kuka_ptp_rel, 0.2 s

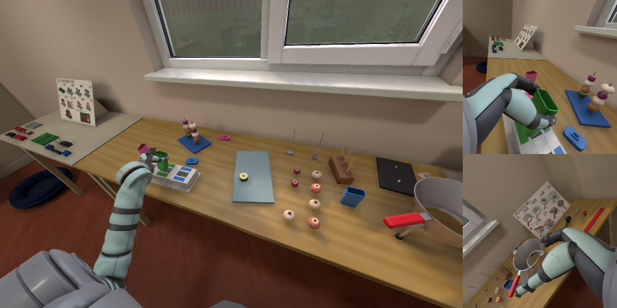R joints -9 48 69 140 -124 98 -111, 339 -406 343, 64 72 -29, 64 -70 -31, 81, tips 13 -10 103, 18 89 104, 3 90 105. L joints 1 24 36 122 26 -78 114, 434 559 133, 84 1 -54, 1 -100 0, 48, tips 12 -13 104, 18 -76 107, 4 -72 105. Torso joints 204. Base. Head 29 33. Camera 159 43 562, 62 41 -67, 48 -87 -8

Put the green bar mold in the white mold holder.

L: PTP_REL {A1 -0.56, A2 -4.60, A3 0.17, A4 -0.99, A5 -8.69, A6 10.76, A7 1.28}
L: GRIP(32.9)
